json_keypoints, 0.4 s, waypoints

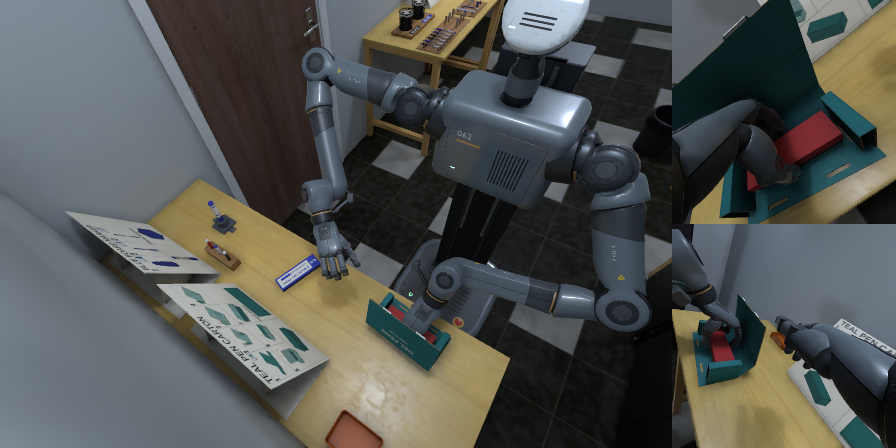R 458 -216 170, 12 37 -92, 75 58 33, 0, tips 67 95 80, 27 81 105, 6 85 111, -16 79 105. L 462 8 36, 2 -6 -100, -100 7 -2, 46, tips 17 -14 124, 26 -77 125, 6 -77 125, -13 -42 56. Base. Camera 784 109 1021, -41 -41 -81, -59 80 -10
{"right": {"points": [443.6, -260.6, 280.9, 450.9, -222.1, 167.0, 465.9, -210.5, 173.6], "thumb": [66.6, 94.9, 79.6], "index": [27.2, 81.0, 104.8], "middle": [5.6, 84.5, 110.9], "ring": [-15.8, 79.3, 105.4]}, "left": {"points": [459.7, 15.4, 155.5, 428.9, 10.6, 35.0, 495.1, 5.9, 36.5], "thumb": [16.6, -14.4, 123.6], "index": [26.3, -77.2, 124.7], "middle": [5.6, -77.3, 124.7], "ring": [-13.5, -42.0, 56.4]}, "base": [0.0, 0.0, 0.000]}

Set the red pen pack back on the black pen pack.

{"right": {"points": [443.8, -258.6, 280.7, 451.1, -220.1, 166.9, 466.1, -208.6, 173.5], "index": [27.1, 80.5, 104.5], "middle": [5.6, 85.0, 111.2], "ring": [-15.7, 79.4, 105.4]}, "left": {"points": [452.8, 17.5, 176.3, 418.7, 13.0, 55.7, 491.5, 7.7, 57.4], "thumb": [17.6, -11.2, 123.5], "index": [26.3, -80.6, 124.7], "middle": [5.6, -81.6, 124.7], "ring": [-13.4, -42.1, 56.3]}}
